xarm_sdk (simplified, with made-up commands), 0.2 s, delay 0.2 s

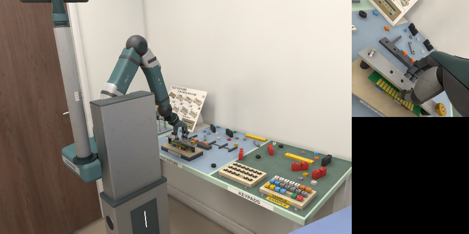R 77 -438 940, 0 0 -100, 0 -100 0, 25, tips 15 25 124, 24 65 126, 7 65 126. Base. Camera -987 507 1518, 72 -62 -30, -66 -74 -6
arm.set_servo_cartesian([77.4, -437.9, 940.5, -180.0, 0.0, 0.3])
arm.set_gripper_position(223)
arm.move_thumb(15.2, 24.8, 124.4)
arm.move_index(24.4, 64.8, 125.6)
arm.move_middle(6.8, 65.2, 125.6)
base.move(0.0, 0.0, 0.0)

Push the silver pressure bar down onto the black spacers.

arm.set_servo_cartesian([77.4, -437.8, 938.0, -180.0, 0.0, 0.3])
arm.set_gripper_position(90)
arm.move_thumb(17.1, 38.8, 120.4)
arm.move_index(23.3, 57.4, 123.6)
arm.move_middle(6.4, 58.6, 123.4)
base.move(-0.1, 0.0, 0.0)
